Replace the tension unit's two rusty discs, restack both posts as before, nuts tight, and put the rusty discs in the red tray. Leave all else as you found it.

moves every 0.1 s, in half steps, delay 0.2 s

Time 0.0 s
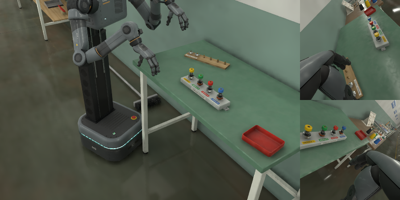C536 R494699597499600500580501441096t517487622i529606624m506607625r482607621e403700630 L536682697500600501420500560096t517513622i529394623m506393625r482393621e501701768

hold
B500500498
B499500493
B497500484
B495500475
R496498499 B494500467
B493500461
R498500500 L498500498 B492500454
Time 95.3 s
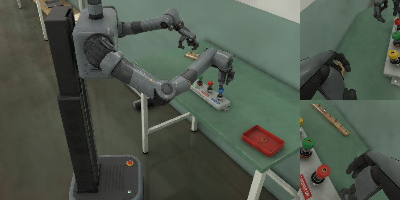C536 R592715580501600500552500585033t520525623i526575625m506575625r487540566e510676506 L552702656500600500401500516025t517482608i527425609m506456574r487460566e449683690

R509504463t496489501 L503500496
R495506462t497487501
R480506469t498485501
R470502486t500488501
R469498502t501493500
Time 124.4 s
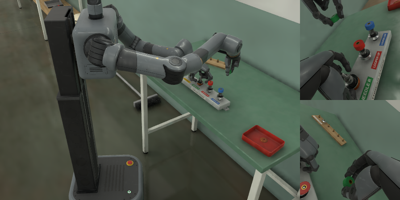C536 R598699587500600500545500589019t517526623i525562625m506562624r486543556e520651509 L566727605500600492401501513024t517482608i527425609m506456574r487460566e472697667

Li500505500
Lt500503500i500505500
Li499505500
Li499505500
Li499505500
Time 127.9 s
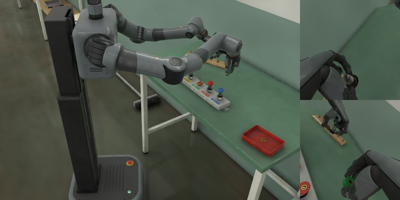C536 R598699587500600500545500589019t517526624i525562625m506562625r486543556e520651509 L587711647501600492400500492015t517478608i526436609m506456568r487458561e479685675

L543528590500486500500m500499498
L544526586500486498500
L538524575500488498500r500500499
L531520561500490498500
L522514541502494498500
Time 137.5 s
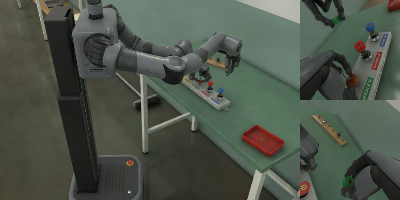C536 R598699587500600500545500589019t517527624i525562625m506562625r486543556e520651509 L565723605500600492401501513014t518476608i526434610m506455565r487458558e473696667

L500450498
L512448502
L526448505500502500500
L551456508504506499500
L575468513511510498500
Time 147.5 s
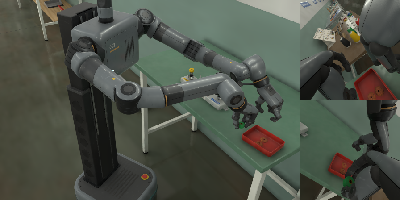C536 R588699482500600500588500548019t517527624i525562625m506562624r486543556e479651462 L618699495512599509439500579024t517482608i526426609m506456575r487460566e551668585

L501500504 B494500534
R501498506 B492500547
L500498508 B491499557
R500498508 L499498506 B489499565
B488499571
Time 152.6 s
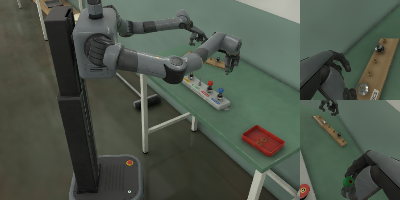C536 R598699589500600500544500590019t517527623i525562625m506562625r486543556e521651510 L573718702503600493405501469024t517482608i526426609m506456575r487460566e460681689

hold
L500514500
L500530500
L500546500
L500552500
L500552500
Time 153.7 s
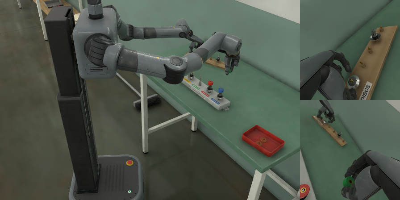C536 R598699589500600500544500590019t517526623i525562625m506562625r486543556e521651510 L574734702503600492405500469024t517482608i526426609m506456575r487460566e460686685

hold
Lt500495500i500505500
hold
Li500505500
Lt500498500i500505500
Lt500498500i500505500
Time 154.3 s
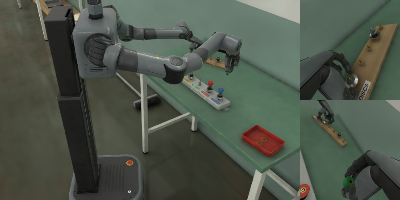C536 R598699589500600500544500590019t516526623i525562625m506562625r486543556e521651510 L574735702503600493405501469018t517478608i526430609m506456575r487460566e460686685

Lt500498500i500505500
Lt500500499i500501499
Lt500498498i500502498m500500497r500499498
Lt500498499r500500497
Lt501496499i500504499m500500497r500500497
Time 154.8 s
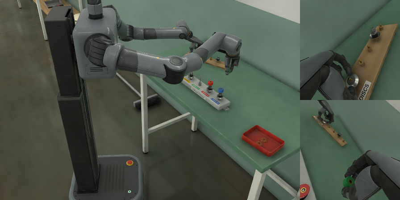C536 R598699589500600500544500590019t516526623i525562625m506562625r486543556e521651510 L574735702503600493405501469014t517477608i526434609m506456575r487460566e460686685

Lm500500497r500500497
Lm500500497r500500497
Lt500498499m500500497r500500497
Rt503513498
L500498500m500500497r500499498
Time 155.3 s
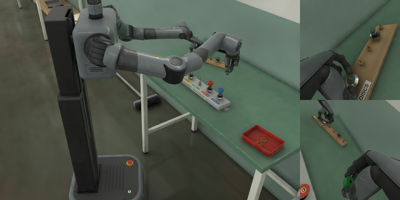C536 R598699589500600500544500590019t516526623i525562625m506562625r486543556e521651510 L574735702503600493405501469013t517475607i526433609m506456570r487460562e460686685

L500484500
L500466500
L499446494m500499499r500499499
L497432483
L496430458500502500500
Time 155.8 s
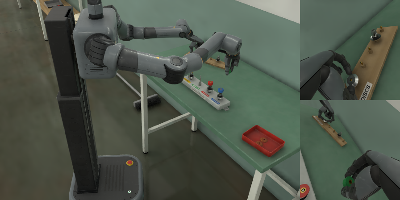C536 R598699589500600500544500590020t517526624i525562625m506562624r486543556e521651510 L574732702503600493405501469013t517475607i526433609m506456566r487459559e460685686

L493434433500506500500e494488511
L491450413500512502500
L491466400500516502500
L492478395500518500500
L493482393500516500500
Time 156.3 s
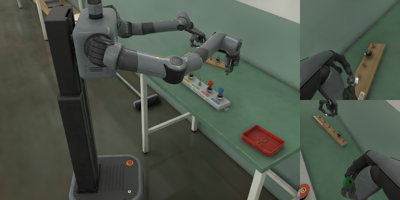C536 R598699589500600500544500590020t517526624i525562625m506562624r486543556e521651510 L572714686502600493403501475014t517475607i526433609m506455565r487458558e459683688

L493482393500514500500
L491484390500514500500
L491488390500514502500
L491490390500516502500
L491494392498516500500
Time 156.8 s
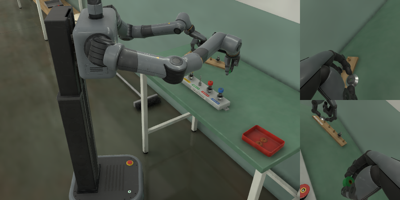C536 R598699589500600500544500590020t517526624i525562625m506562624r486543556e521651510 L570709660502600493401501488014t517475607i526433609m506455565r487458558e461686685

L491498390498514500500
L491500392500514502500
L491500390500514500500
L493502393500514500500
L492502395498514500500
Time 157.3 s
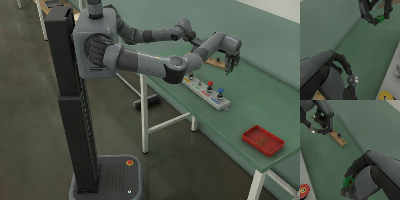C536 R598699589500600500544500590020t517526624i525562625m506562624r486543556e521651510 L567708630500600492400500501014t517475607i526433609m506455565r487458558e469689678

L494502415498512500500
L495502442500508500500
L498500471
hold
hold
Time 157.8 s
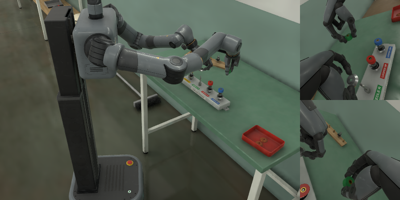C536 R598699589500600500544500590020t517526624i525562625m506562624r486543556e521651510 L565708606500600492401501512014t517475607i526433609m506455565r487458558e477692668

hold
L498500500t501499500i499506498
hold
L500506500
L500516502498500500500
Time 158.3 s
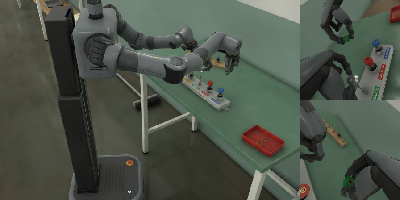C536 R598699589500600500544500590020t517526624i525562625m506562624r486543556e521651510 L565708605500600492401501513014t517475608i526434609m506455565r487458558e478692668

L500528502496500499500
Rt501513496 L500536502
L500534502
L500526502
L500518500
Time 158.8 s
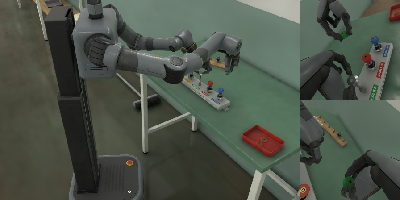C536 R598699589500600500544500590019t517526624i525562625m506562625r486543556e521651510 L565714605500600491401501513014t517476608i526434609m506455565r487458558e475694668

L500516500
L500520500
L500534500500500500500
L500548500e489506502
L500550500
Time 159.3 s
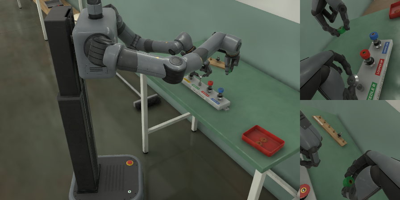C536 R598699589500600500544500590019t516527623i525562625m506562625r486543556e521651510 L565718605501600490401502513014t517476608i526435608m506455565r487458558e473695668

L500534502
L498522500
L498512500i500502499
Lt499500500i500501500
Lt500501500i500499500
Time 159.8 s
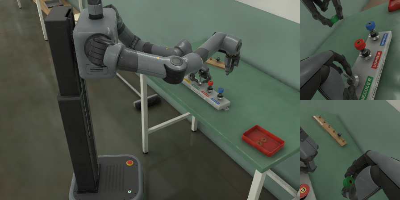C536 R598699589500600500544500590019t516527623i525562625m506562625r486543556e521651510 L565728605500600490401502513014t517476609i526435609m506455565r487458558e471697668

Lt500502500i500498500
Lt500503500i500497500
Lt500506500i501493500m500501503r500501503
Li501493500m500500506r500501505
Lt500502499m500500506r500501506
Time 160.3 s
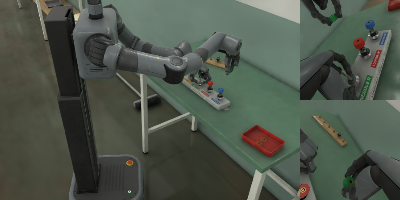C536 R598699589500600500544500590019t516527623i525562625m506562625r486543556e521651510 L565729605500600490401502513018t517478609i526432609m506455565r487458558e470697668

Lm500500505r500501505
Lm500500504
Rt503513497 Lr500500502
hold
hold
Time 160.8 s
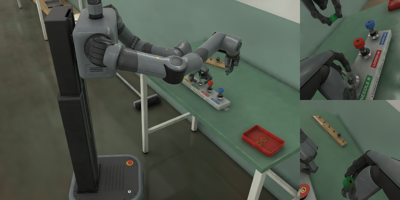C536 R598699589500600500544500590019t516527623i525562625m506562625r486543556e521651510 L565729605500600490401502513024t517482608i526426609m506456574r487460566e470697668

L500484500
L498466500
L498452500
L500446500
L502442500
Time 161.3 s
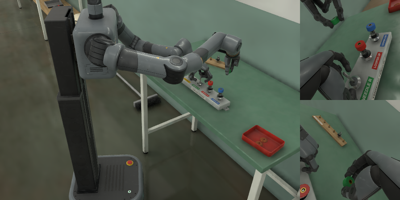C536 R598699589500600500544500590019t517526623i525562625m506562624r486543556e521651510 L565725605500600490401502513024t517482608i526425609m506456575r487460566e471696668

L503444507
L515448529500498500500
L526460554500492500500
L538476575500488502500
L544490588500486502500
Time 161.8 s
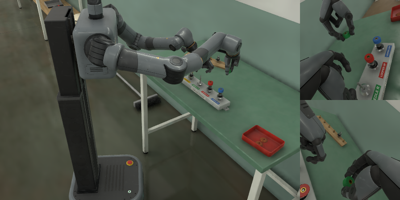C536 R598699589500600500544500590019t517526623i525562625m506562624r486543556e521651510 L568710610501600491401502511024t517482608i526425609m506456575r487460566e476692670

L549496595500486500500
L548500597500486500500e504476523
L548504597502486500500
L548508597502486498500
L549514595500486498500
